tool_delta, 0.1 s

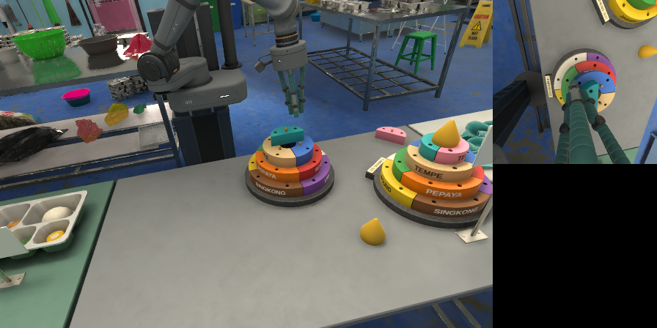R 118 381 810, 11 99 -7, 78 -13 -61, 22. Base. Camera 582, -6 57 82, 99 10 0

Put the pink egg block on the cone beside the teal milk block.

R519495522507501467500 B500500500
